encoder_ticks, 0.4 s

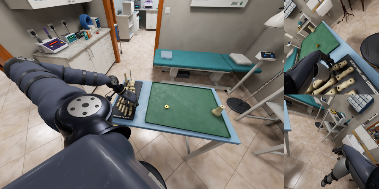R joints 40 124 -41 121 100 -45 23, 384 -492 285, 0 0 -100, 99 -17 0, 96, tips 15 -12 123, 21 106 124, 4 106 125, -13 107 122, -28 104 102. L joints 75 112 -108 124 110 -36 -61, 283 403 48, -1 3 -100, -62 78 3, 14, tips 15 -33 125, 24 -62 125, 6 -62 125, -10 -41 60, -21 -40 55. Torso joints 722. Base. Head 51 48. Camera 101 61 592, 43 52 -74, 77 -63 0
2501,3458,1576,3425,3188,1537,2308,96,15,-12,123,21,106,124,4,106,125,-13,107,122,-28,104,102,2907,3318,814,3457,3303,1640,1354,14,15,-33,125,24,-62,125,6,-62,125,-10,-41,60,-21,-40,55,722,0,0,2048,2624,2590

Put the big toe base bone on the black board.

2501,3458,1576,3425,3188,1537,2308,96,15,-12,123,21,106,124,4,106,125,-13,107,122,-28,104,102,2904,3311,803,3451,3304,1652,1347,0,15,-40,123,24,-60,125,7,-58,124,-10,-41,60,-20,-39,55,722,0,0,2048,2623,2590
